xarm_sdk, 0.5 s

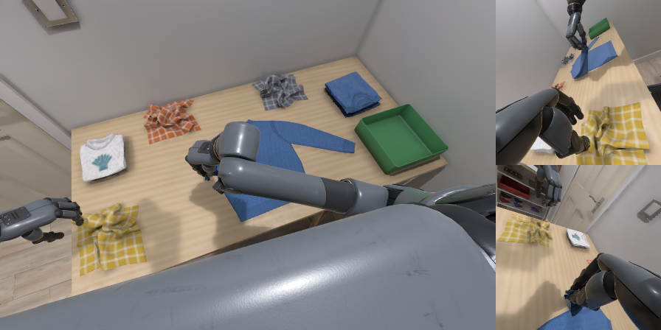R 404 22 172, 0 -1 -100, 65 76 0, 0, tips 16 38 125, 24 53 126, 6 52 126, -13 48 121. L 349 390 161, -1 -1 -100, -58 82 0, 32, tips 17 -23 124, 26 -71 125, 6 -71 125, -15 -71 121. Base. Camera 112 -17 740, 44 -12 -89, -26 -96 0
right.set_servo_cartesian([403.9, 22.4, 172.2, -179.7, 0.5, 139.5])
right.set_gripper_position(0)
right.move_thumb(16.4, 38.3, 124.6)
right.move_index(24.0, 53.1, 125.6)
right.move_middle(5.6, 52.4, 125.6)
right.move_ring(-12.7, 48.0, 120.5)
left.set_servo_cartesian([348.6, 389.6, 161.2, -179.9, -0.4, -144.8])
left.set_gripper_position(282)
left.move_thumb(16.6, -22.5, 123.7)
left.move_index(25.7, -70.8, 124.7)
left.move_middle(5.6, -70.9, 124.8)
left.move_ring(-14.7, -71.2, 121.1)
base.move(0.0, 0.0, 0.0)

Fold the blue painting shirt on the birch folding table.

right.set_servo_cartesian([405.6, 12.0, 175.0, -179.5, 0.4, 139.7])
right.set_gripper_position(2)
right.move_thumb(21.0, 70.5, 110.0)
right.move_index(22.8, 34.2, 117.1)
right.move_middle(5.6, 42.3, 120.4)
right.move_ring(-12.2, 47.9, 120.5)
left.set_servo_cartesian([348.5, 389.7, 161.3, -179.9, -0.4, -144.8])
left.set_gripper_position(286)
left.move_thumb(16.3, -22.0, 123.9)
left.move_index(25.5, -71.0, 124.7)
left.move_middle(5.6, -70.3, 124.5)
left.move_ring(-15.1, -71.6, 121.1)
